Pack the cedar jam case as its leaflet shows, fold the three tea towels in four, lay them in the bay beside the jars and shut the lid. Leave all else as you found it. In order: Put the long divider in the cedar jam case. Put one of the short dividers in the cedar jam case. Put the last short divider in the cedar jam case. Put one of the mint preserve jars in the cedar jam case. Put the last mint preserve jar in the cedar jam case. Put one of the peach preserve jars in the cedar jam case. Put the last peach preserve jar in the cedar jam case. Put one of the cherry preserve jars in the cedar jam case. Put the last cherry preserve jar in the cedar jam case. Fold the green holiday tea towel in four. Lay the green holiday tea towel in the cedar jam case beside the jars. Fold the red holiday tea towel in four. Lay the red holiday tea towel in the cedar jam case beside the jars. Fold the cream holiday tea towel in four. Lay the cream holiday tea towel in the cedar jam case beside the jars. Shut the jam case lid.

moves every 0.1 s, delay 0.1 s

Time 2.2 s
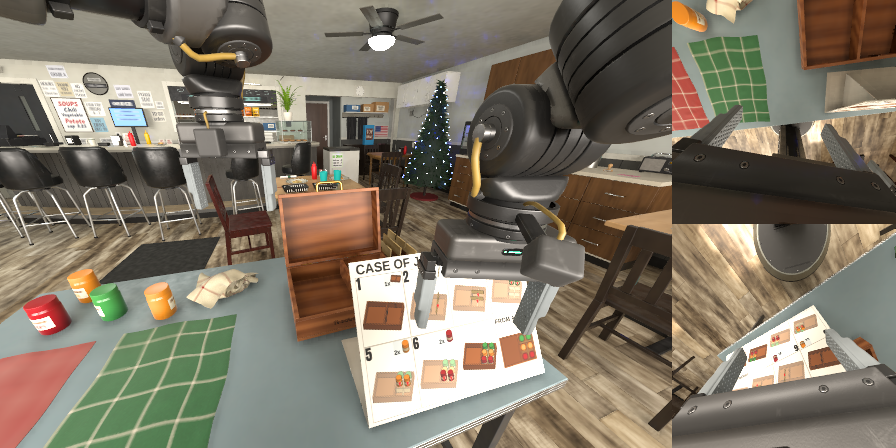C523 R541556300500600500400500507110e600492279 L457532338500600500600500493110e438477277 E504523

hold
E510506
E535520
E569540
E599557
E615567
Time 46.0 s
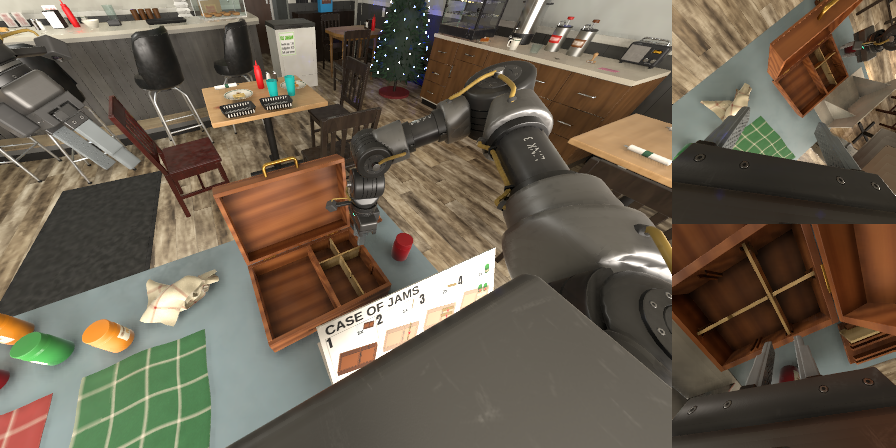C548 R519637356500600500482500598028e573538354 L408557331536593509585471455091e387491256 E474549

R522490506500518500500e521493494 L502523517508513494500
R521490506500517500500e520496494 L503523517508513493497
R520493508500517499500e519499495 L506524518508512493500
R518496511500518499500e516498495 L508526519509511492500
R514498514500518500500 L509526520509510491500
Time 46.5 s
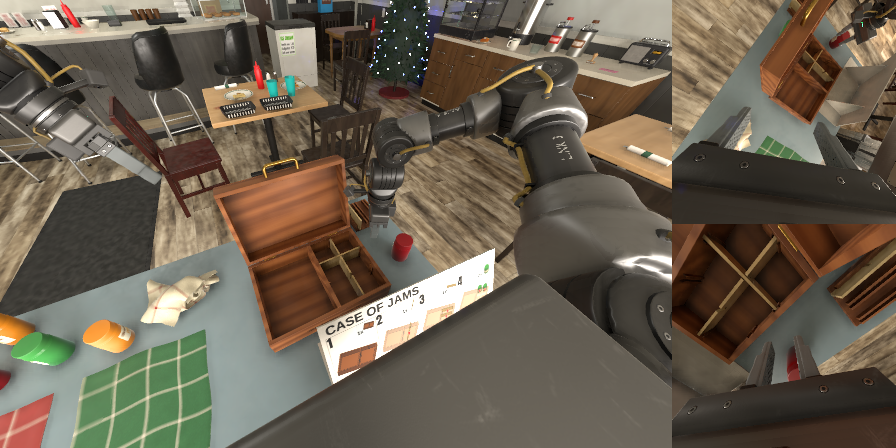C548 R529634360500600500513500599028e584537352 L410569340549587511568470433088e381504263 E474549

R512500515500517500500 L508526520509510491500
R511501516500517500500 L508526520509510491500
R511502516500518500500 L508526520509509492497
R511502516500518500500 L508523518508508493500
R511502516500518500500 L507519515507506494500
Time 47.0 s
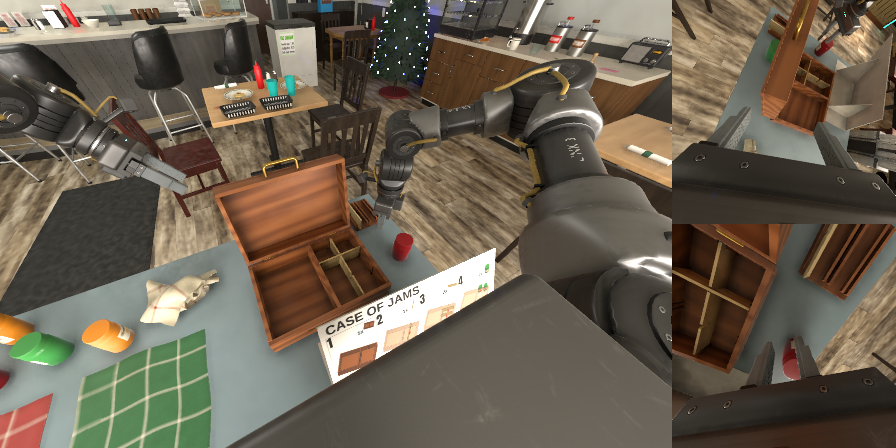C548 R535633368500600500543500590028e588538350 L414582350563576514551473418088e379520271 E474549

R511502516500517500500 L505514510506504495500
R511502516500517500500 L503509506504503497500
R511501516500518500500
R510502517500518500500
R505503520500518500500
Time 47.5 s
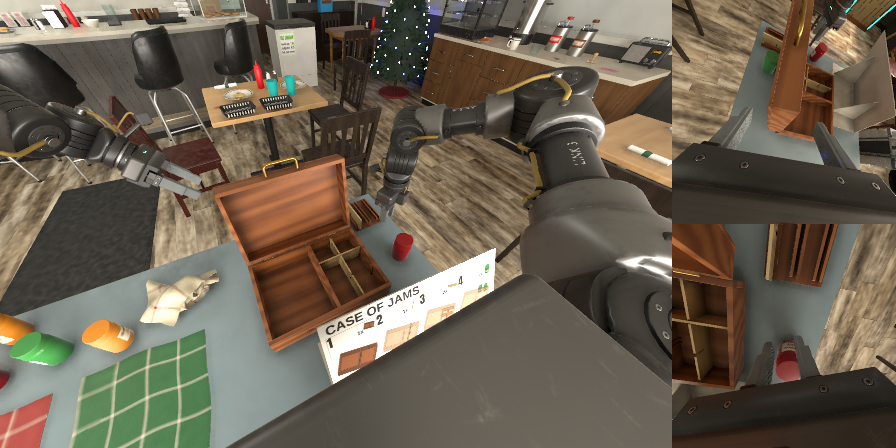C548 R541634376499600500569501572028e590540350 L416588354568571515544476413085e379525273 E474549

R499504524500517499500 L500500500
R490505529500516499500
R484506531501515500500e470504510
R484504526501512500500
R490503517501508500500
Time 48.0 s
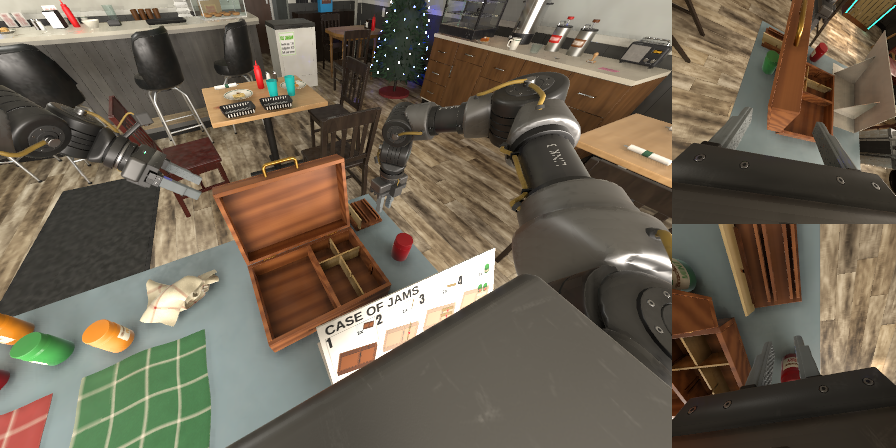C548 R537637390500600500587500550028e578542354 L416588354568571515544476413085e379525273 E474549

R496501508
R499500503
R500499500500500500500
hold
hold
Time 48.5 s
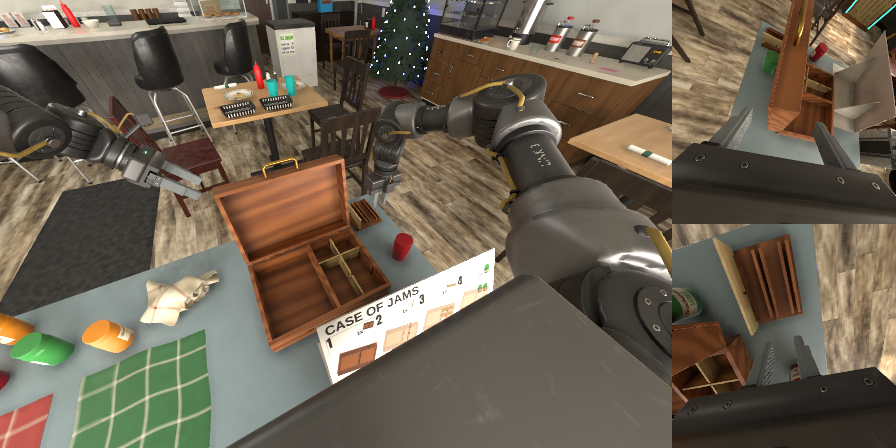C548 R535637393500600500589500545028e576543354 L416588354568571515544476413085e379526273 E474549

R500500500 L502502500
L504504501500500499497
L508507502
L511511502
L513514502500500500496
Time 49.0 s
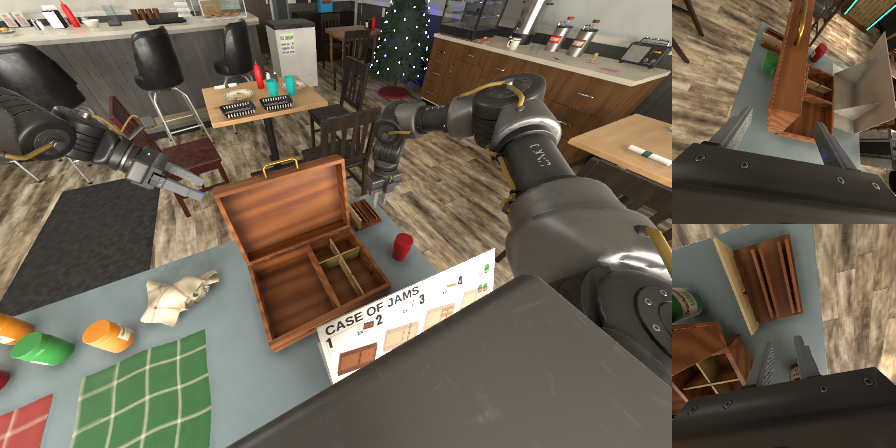C548 R535637393500600500589500545028e576543354 L418590355569571515544476413082e380528274 E474549

L514514503500500500494
L514514503
L514514502500500500496
L514514502
L513512503500500500495
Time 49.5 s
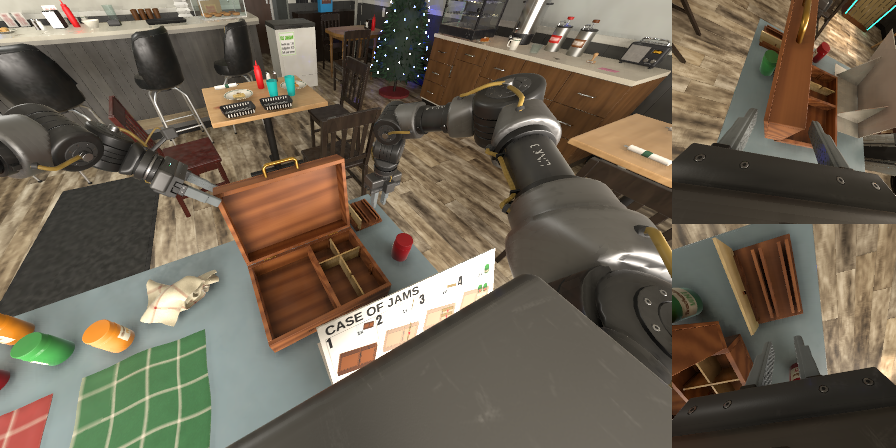C548 R535637393500600500589500545028e576543354 L426598356569571515544476413072e381532277 E474549

L510510502
L506507501501500500494
hold
L501501499501500501497
L501499497501499501500
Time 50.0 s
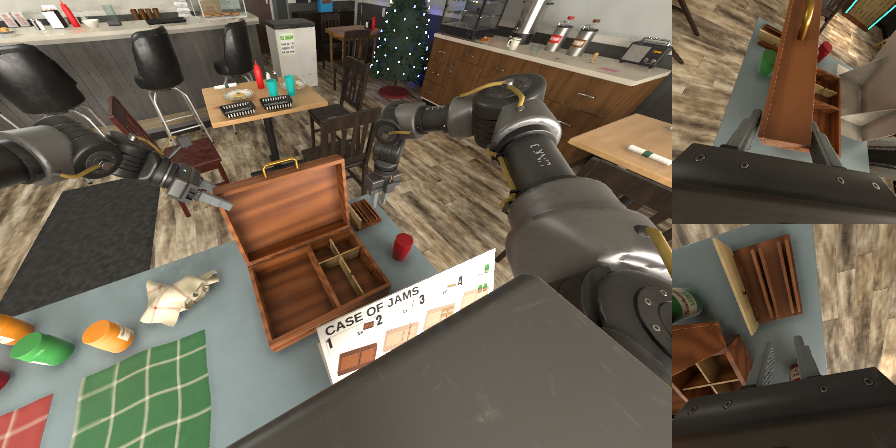C548 R535637393500600500589500545028e576543354 L429601357569571515543476413058e382534278 E474549

L502498495502499501500
L503496493504500502500
L504496491505501502500
L504496492504500502500
L502498494
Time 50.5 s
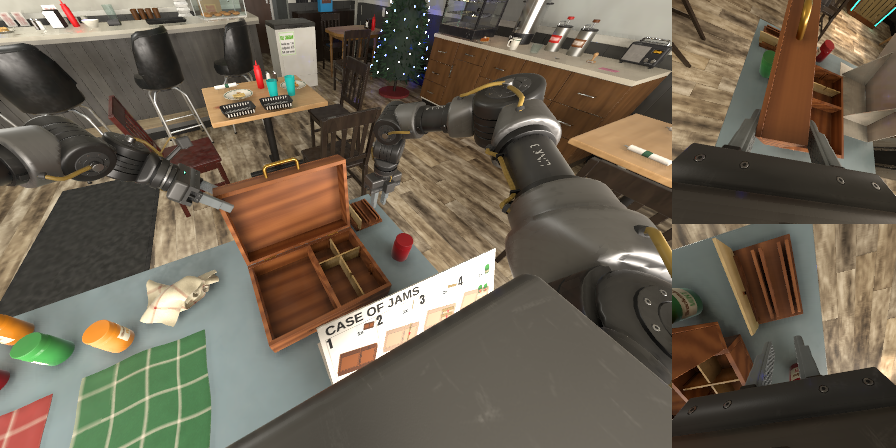C548 R535637393500600500589500545028e576543354 L430600354567572519544483412058e378531274 E474549

L501499497501500501500
hold
hold
hold
L501499498501500501500e499495497
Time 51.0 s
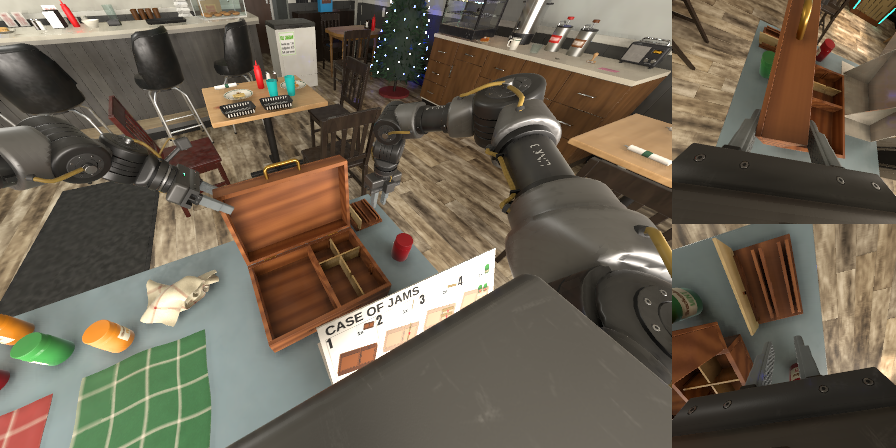C548 R535637393500600500589500545028e576543354 L431600353566572520545484412058e378531273 E474549

L502498495503500501497e496493494
L505497490505500502500
L507496486507500503500
L509496482509500505500
L509497480511500505500
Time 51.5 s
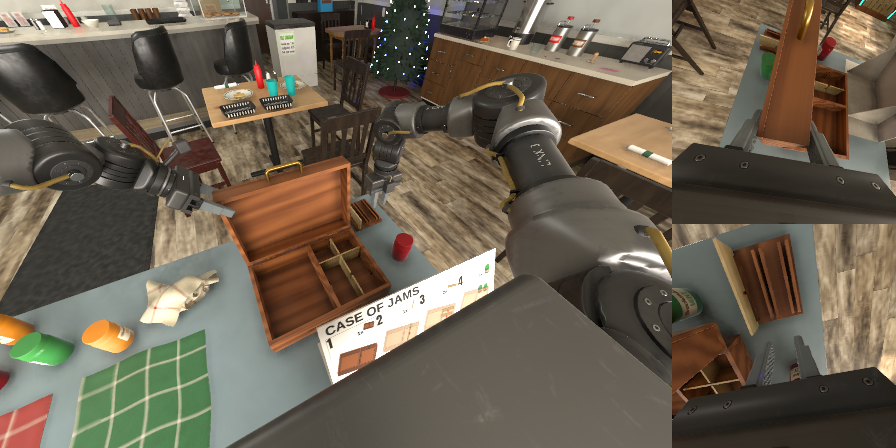C548 R535637393500600500589500545028e576543354 L433598348562573528545495411055e374526268 E474549

L510497478512500505500
L511498478512500506500
L511499478511500506500
L511500478511500506500e493492487
L511501479511501505500e494494489
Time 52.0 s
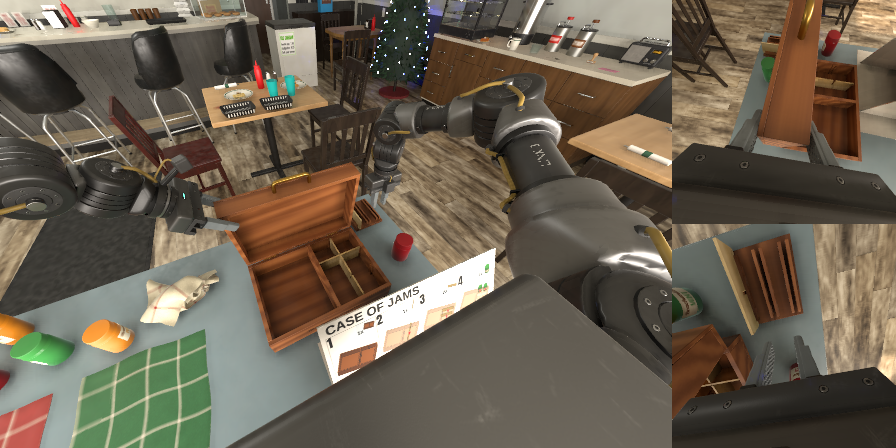C548 R535637393500600500589500545028e576543354 L439598336554572544545520413055e368522259 E474549

L511502479511501505500
L510504479511500506500
R499500501 L510505479511500506500
R497501504 L510506479511500506500
R493502509 L510507480511500505500
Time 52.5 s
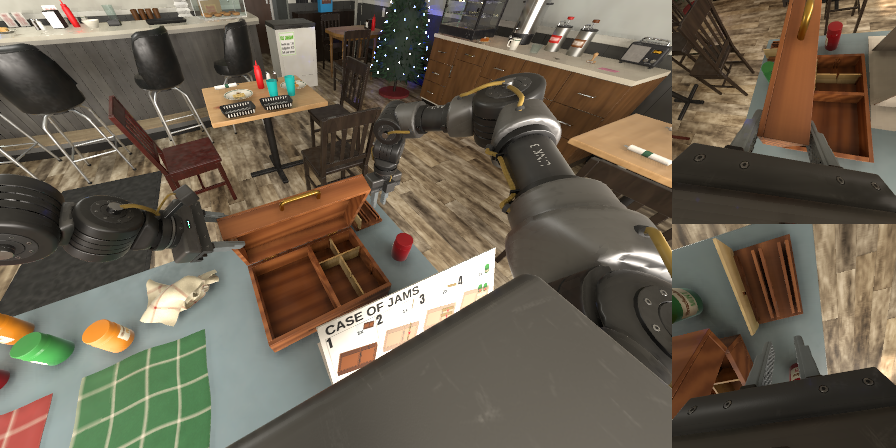C548 R535637394500600500589500545028e575543355 L444599327548567557541540418055e365523256 E474549

R486504517 L508506482510500504500
R480506523 L507506485508500504500e498508502
R477507521 L504505489506500503500e501504503
R476507514 L503503493504500502500e500504502
R478507502
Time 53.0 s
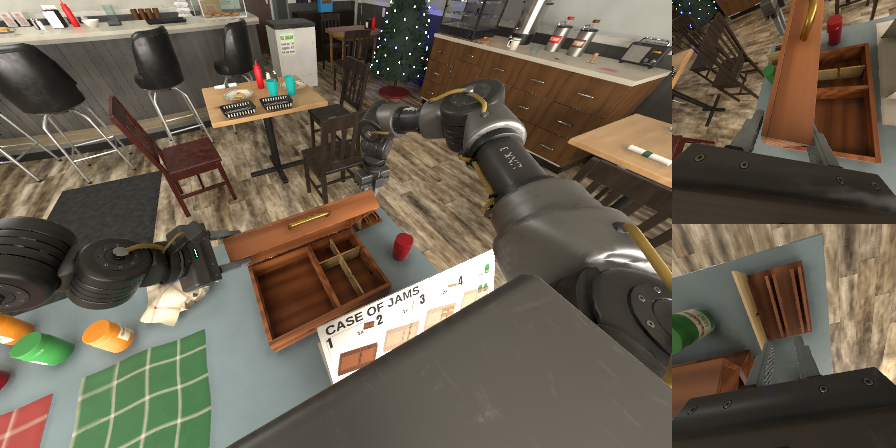C548 R526640402500600499589500545028e560547357 L447602320543562565539553424055e364526257 E474549

R479507493
R481508489 L501500500
R483510490
R488512493
R494515496
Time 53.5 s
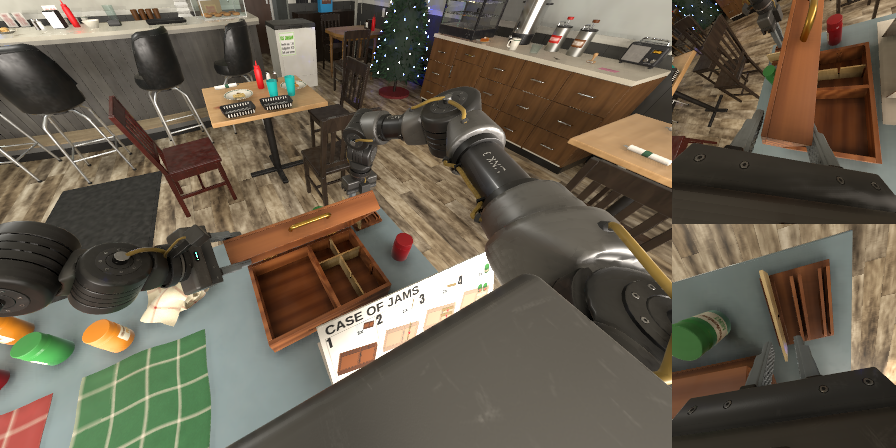C548 R516645399500600500589500545028e554550357 L448602320543562566539553425055e364527257 E474549

R498517498 L500500500
R499517499
R500517500
R500517500
R500517500
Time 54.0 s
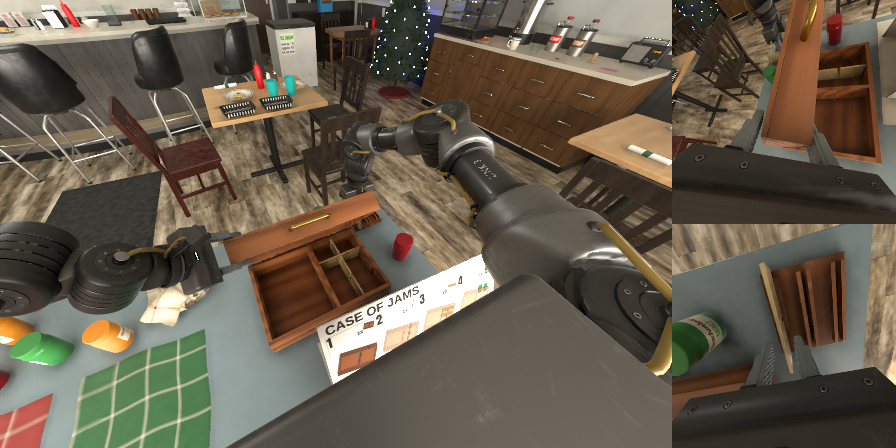C548 R516654398500600500589500545028e552556357 L447602320543562566539553424055e364527257 E474549

R500516500
R500511500
R500507500
R500503500
hold
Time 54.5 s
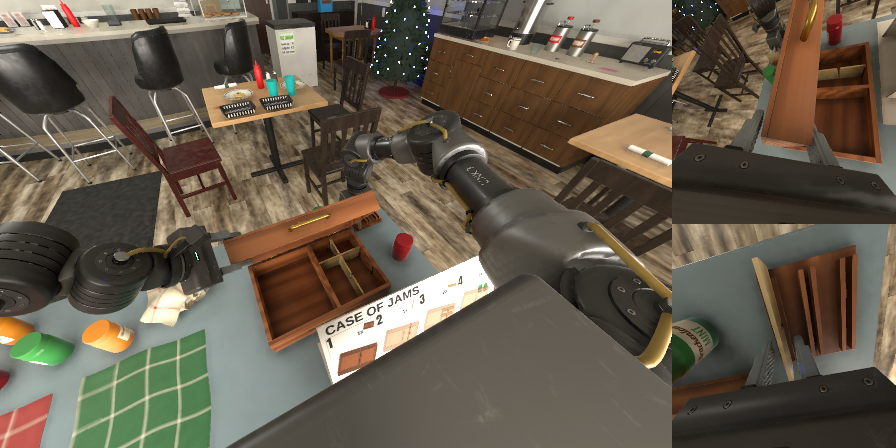C548 R516659398500600500589500545028e551560356 L447602320543562566539553424055e364527257 E474549

hold
R500500500500500500472
hold
hold
hold
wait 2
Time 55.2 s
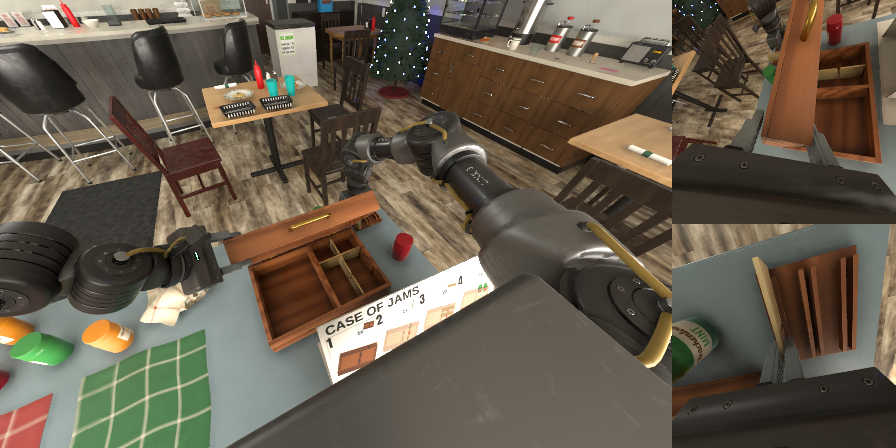C548 R516659398500600500589500545004e551560356 L447602320543562566539553424055e364527257 E474549

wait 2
R500497500
R500494500
R500489500
R500484500
R501479500
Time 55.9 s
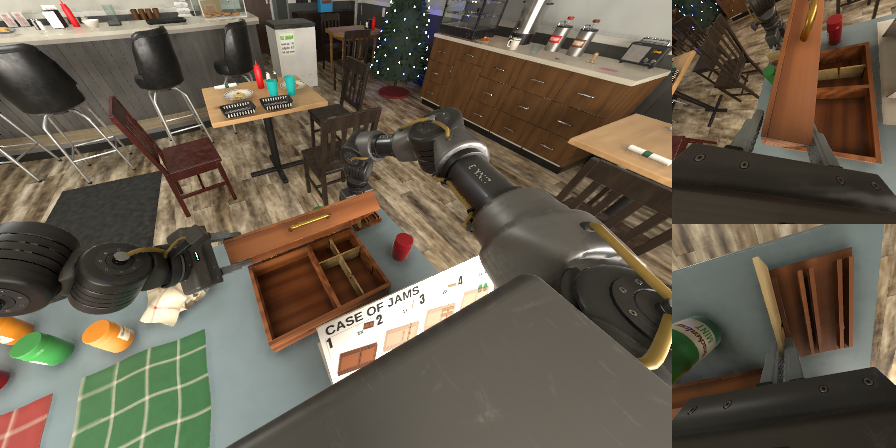C548 R516655398500600500589500545004e552557357 L447602320543562566539553424055e364527257 E474549

R502477500
R505475501
R509475503
R515475505
R519475506
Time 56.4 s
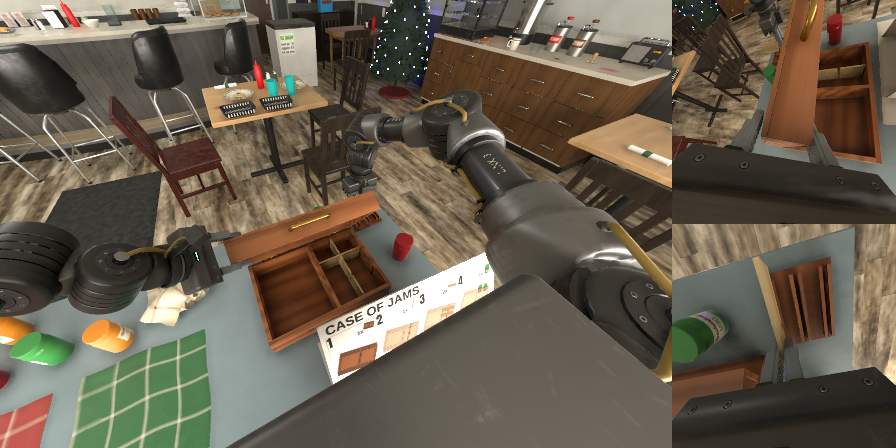C548 R519643399500600500589500545004e557549357 L448602320543562566539553424055e364527257 E474549

R522476506 L499499502499500500500
R524476504500499500500 L497498505497500499500
R524480496500497500500e525481496 L495495510494500497500
R523484487500494500500 L493494514492500496500
R522489475500491500500 L491493518490500495500
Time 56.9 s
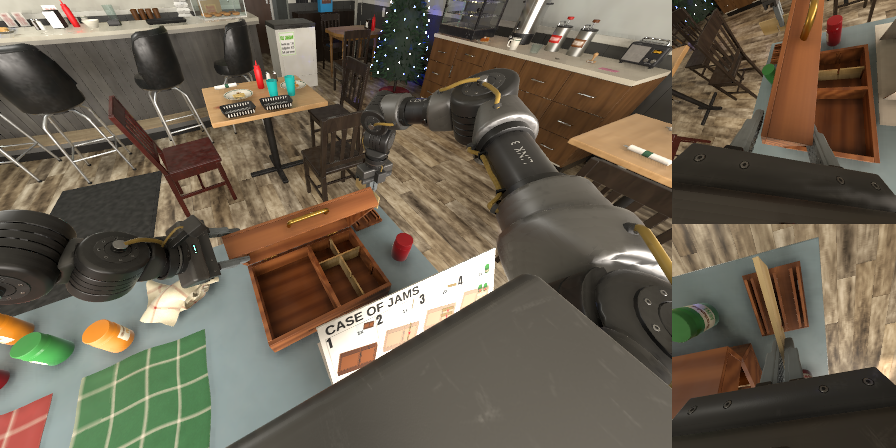C548 R532631398500600501586500550004e569540355 L445600324546566560541544420055e365524256 E474549

R521493465500489500500 L490493521488501494500
R520495459499488500500 L489493523488500494500
R519496457499487500500 L489494523488500494500
R517497458499486500500 L489497523488500494500e508497509
R515497460500486500500 L488498523487500494500
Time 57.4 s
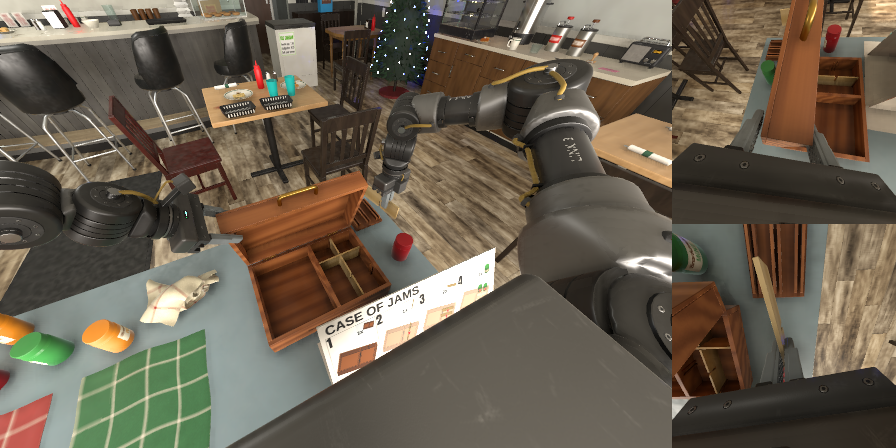C548 R541629379500600501574500567004e590537350 L440598335553571546544524413055e367522258 E474549

R509498465499485500500 L488499523487500494500
R503499470499484500500 L489500523488500494500
R496501476499483499500 L490501521489500494500
R491502480500483499500e497495501 L491501517491500495500
R489502482500482500500 L493501512493499497500
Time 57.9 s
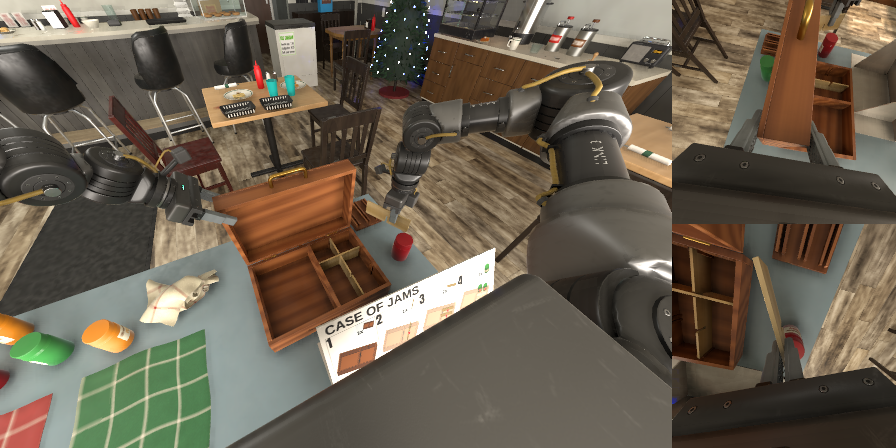C548 R542629364500600500550499586004e595536347 L434598346561573530545499411055e372525265 E474549

R489501482500482500500 L496501507496499498500
R490501482499482500500 L498500503498500499500
R490501482499482500500 L500499501
R489502483500482501500
R489502482500482501500
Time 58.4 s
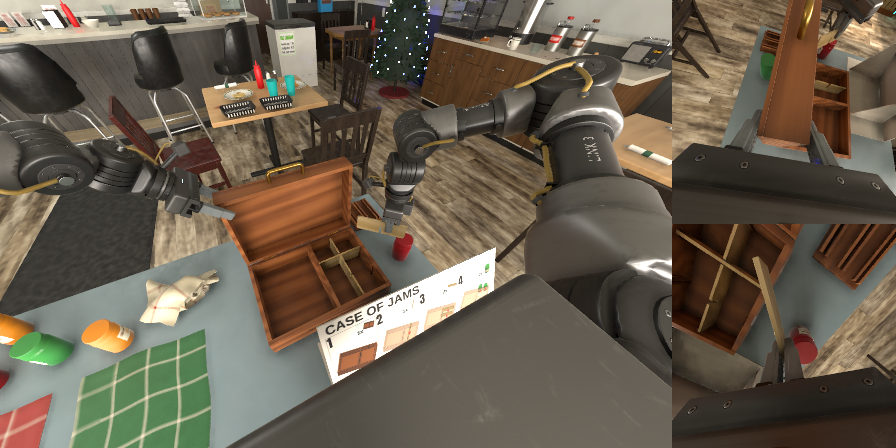C548 R537630356500600500523500597004e591535348 L433598347562573528545496411055e373526267 E474549

R489502482500482500500
R489501482500482500500
R487502482500482500500
R485504482500482500500
R482506482500482500500e478499508
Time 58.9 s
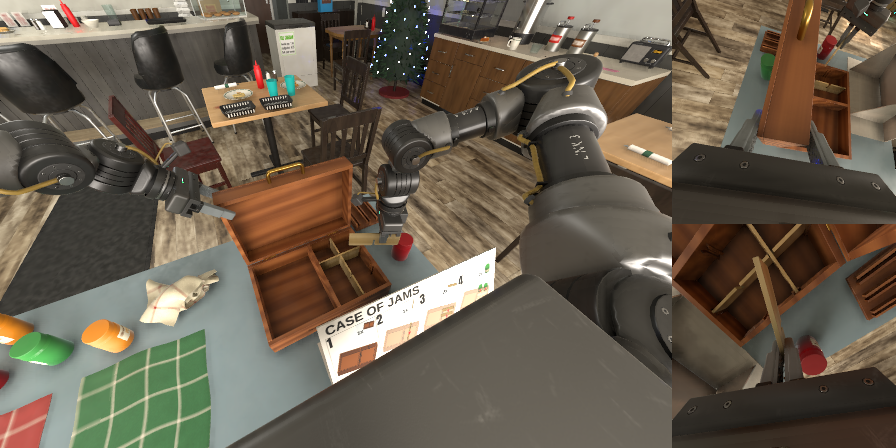C548 R531631347500600500491500600004e585536351 L433598348562573528545496411055e373526267 E474549

R479507482499482500500e472500508
R476509481499483500500
R474511481500483501500
R477512484500485501500
R482513487500488500500
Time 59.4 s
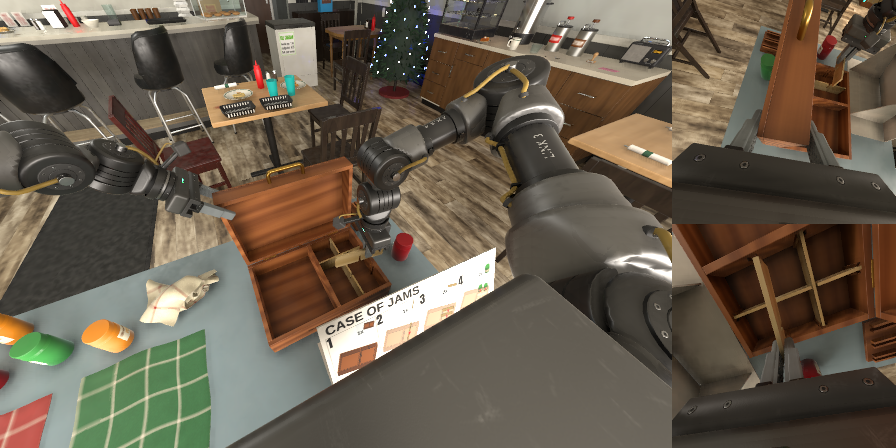C548 R519636337500600500462500592004e570538355 L434598348562573528545496411055e373526267 E474549

R488513492500492500500
R493512495
R498510498500498501500
R500506499
R501503500500500500500
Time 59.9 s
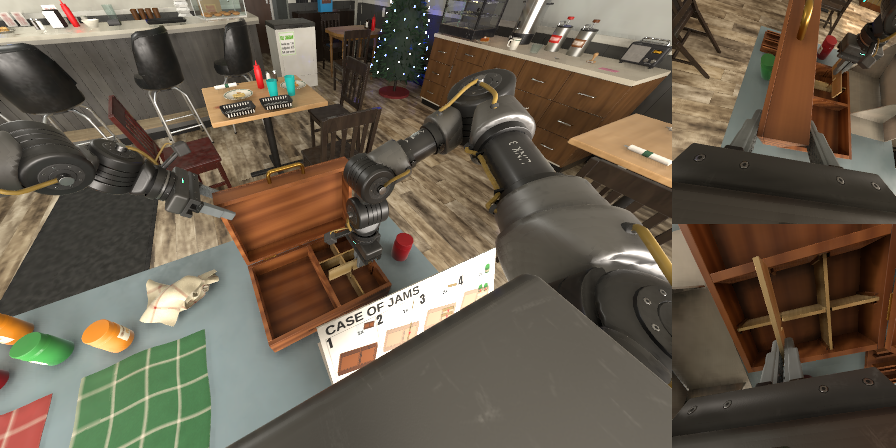C548 R516642335499600500454500589004e565543356 L433598347562573528545496411055e373526267 E474549

hold
hold
hold
R500500500
R499501500
R499503499
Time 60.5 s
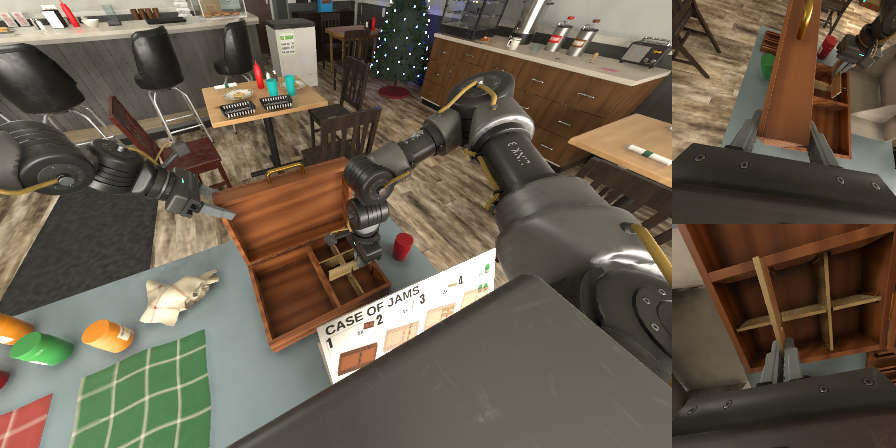C548 R516642335500600500455500589004e564543356 L433598348562573528545496411055e373526267 E474549

R499505499
R500506500
R500506500
R500506499
R500506499
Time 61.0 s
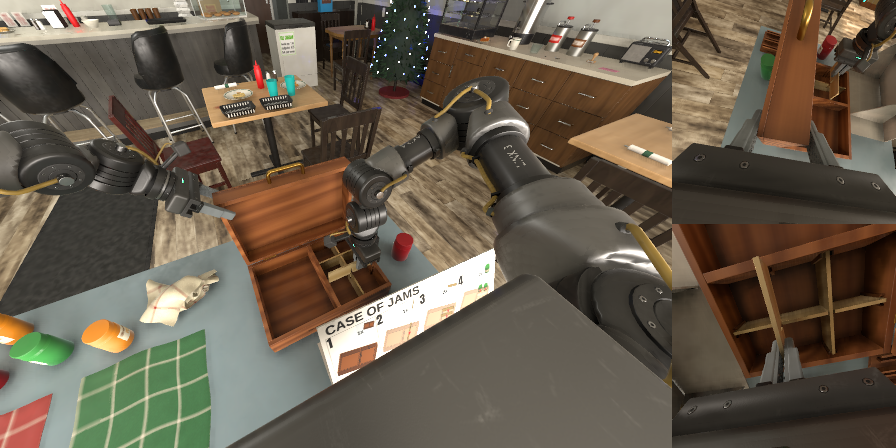C548 R515645335500600500455500589004e563545356 L433598347562573528545496411055e373526267 E474549

R500506500
R499506500
R500505500
R500506499
R500506499
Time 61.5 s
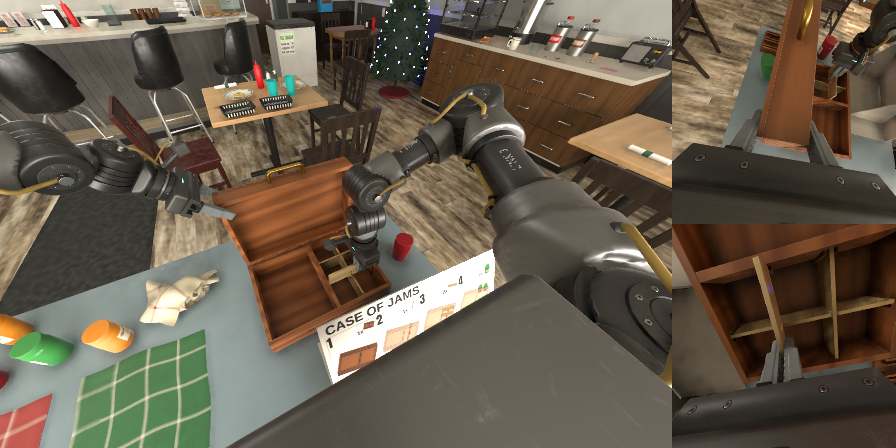C548 R515649335500600500455500589004e563548357 L433598348562573528545496411055e373526267 E474549

R500506500
R499506500
R499506500
R499506500e496501501
R499506500e497502501
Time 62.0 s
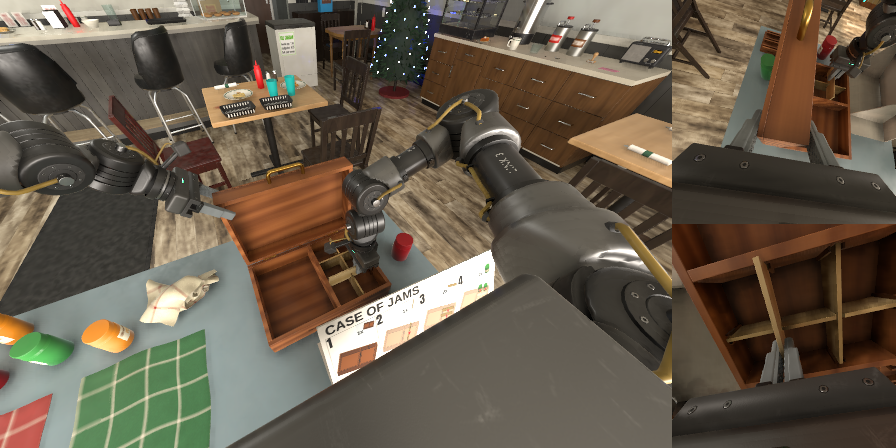C548 R515653335500600499454501589004e562551357 L433599347562573528545496411055e373527267 E474549

R499506500
R500507500
R500505500
R500506500
R499506500
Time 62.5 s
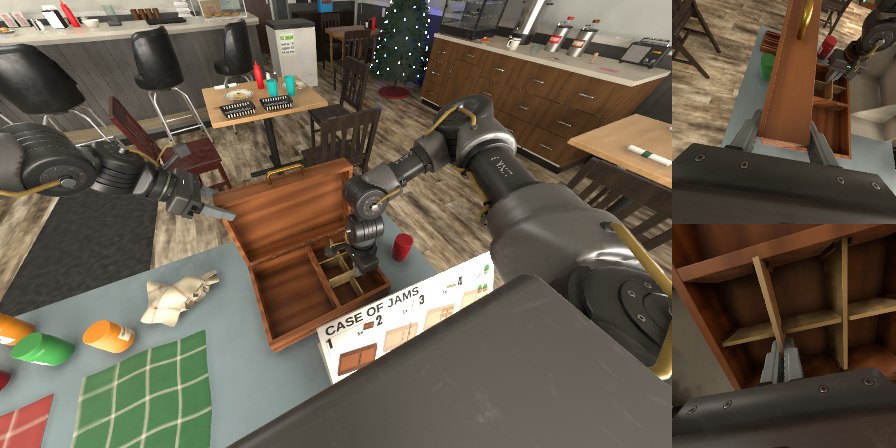C548 R515656335500600500454500589004e562553357 L433599348562573528545496411055e373526267 E474549

R499506500
R499506500
R499506500
R499506500
R499506500
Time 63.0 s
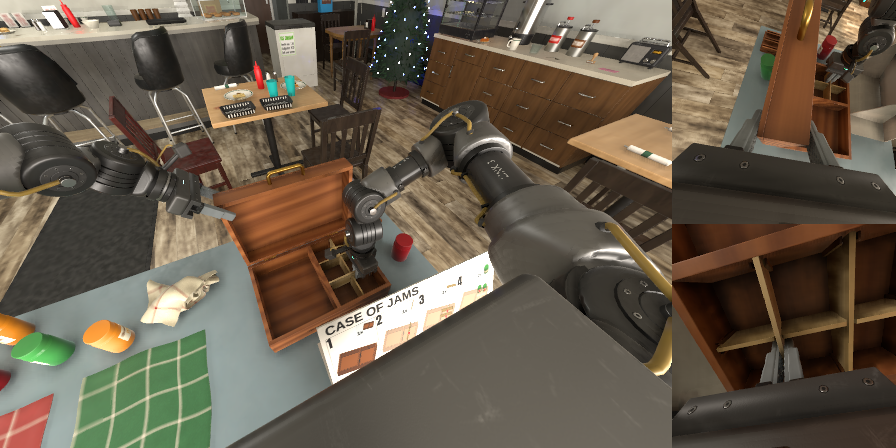C548 R515659335500600500454500589004e561555357 L433599348562573528545496411055e373526267 E474549

R499505500
R499504500
R500500500
hold
hold
